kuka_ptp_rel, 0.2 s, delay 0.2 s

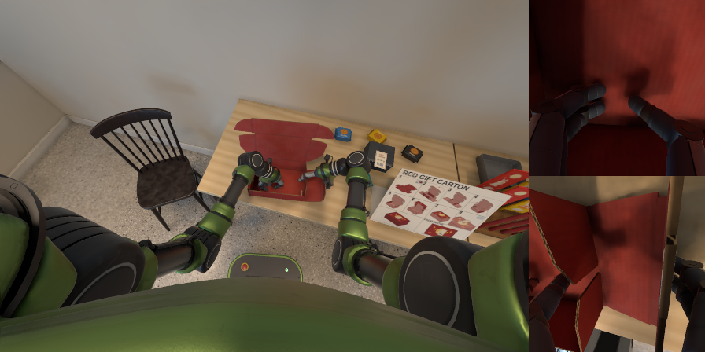R joints 13 7 82 54 -97 82, 501 -195 843, 3 24 -97, -4 -97 -24, 110, tips 0 -64 146, 12 63 146, -12 63 146. L joints -19 7 82 41 -76 102, 476 0 820, 0 -5 -100, -2 -100 5, 25, tips 0 22 145, 12 -21 146, -12 -20 146. Torso joints 715. Base. Camera 93 3 1700, 45 3 -89, 7 -100 0

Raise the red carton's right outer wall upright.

R: PTP_REL {A1 1.03, A2 -0.76, A3 2.13, A4 4.13, A5 -0.79, A6 0.38}
R: GRIP(109.7)
L: GRIP(30.4)
